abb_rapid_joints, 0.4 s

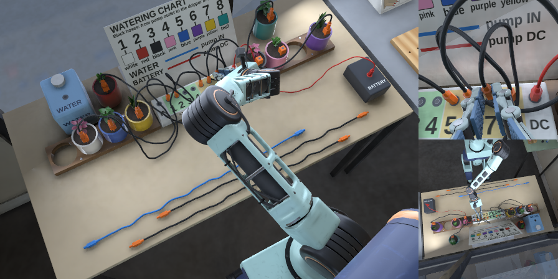R joints -24 68 -51 107 132 57 61, 673 -84 104, 70 15 -70, 21 -98 0, 13. Torso joints 436. Base. Camera 47 268 1200, 36 -18 -92, -45 -89 -1
MoveAbsJ [-23.5,67.6,-50.7,106.9,132.3,56.7,61.1], vmax, fine, tool0;
g_MoveTo 13.4;
Set_torso [435.8];
Set_base [0.0,0.0,0.0];

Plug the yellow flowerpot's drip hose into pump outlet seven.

MoveAbsJ [-22.9,69.1,-49.7,106.0,133.8,56.6,60.2], vmax, fine, tool0;
g_MoveTo 0.0;
Set_base [-0.1,0.1,0.0];
